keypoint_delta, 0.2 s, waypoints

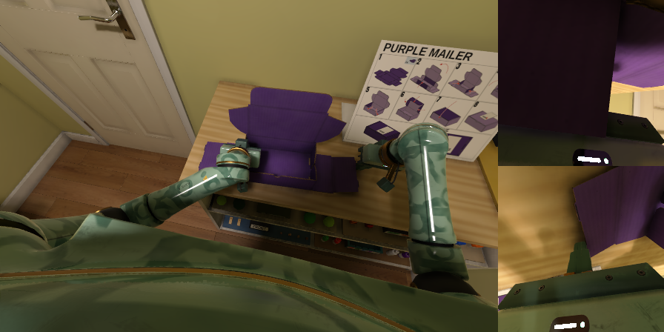R 348 540 294, -7 96 27, -98 -11 16, 0. L -12 544 366, 12 67 73, -99 0 16, 3. Base. Camera 571, 0 88 48, 100 0 0

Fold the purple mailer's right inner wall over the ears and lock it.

R508490498464496507457487508 L502510498506492505497492506 B500500500
